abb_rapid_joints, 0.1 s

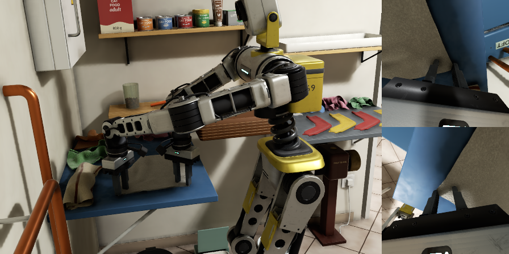R joints 61 7 -85 97 61 -94 40, 340 47 16, 1 0 -100, 74 -68 0, 33. L joints 79 10 -100 56 87 -75 -165, 544 61 16, 0 0 -100, 53 85 0, 32. Torso joints 444. Base. Camera 452 1213 588, -12 -94 -31, -99 14 -5
T_ROB_R: MoveAbsJ [60.7,7.2,-85.2,97.1,60.9,-94.1,40.1], vmax, fine, tool0;
T_ROB_R: g_MoveTo 33.4;
T_ROB_L: MoveAbsJ [79.5,9.5,-99.6,55.8,87.5,-74.7,-164.6], vmax, fine, tool0;
T_ROB_L: g_MoveTo 32.4;
Set_torso [443.7];
Set_base [0.0,0.0,0.0];

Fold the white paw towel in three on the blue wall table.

T_ROB_R: MoveAbsJ [60.5,7.2,-85.3,96.8,60.9,-93.9,40.0], vmax, fine, tool0;
T_ROB_R: g_MoveTo 30.4;
T_ROB_L: MoveAbsJ [79.3,9.4,-99.7,55.4,87.5,-74.6,-164.8], vmax, fine, tool0;
